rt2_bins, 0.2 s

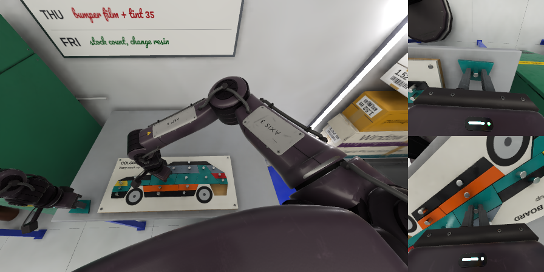R 404 99 22, 0 0 -100, 69 72 0, 11. L 389 450 10, 0 0 -100, 31 95 0, 24. Base. Camera 127 -17 647, 58 -17 -79, -28 -96 0

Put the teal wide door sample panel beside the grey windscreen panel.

0 128 128 127 128 128 128 200 128 127 128 128 128 128 255 128 128 128
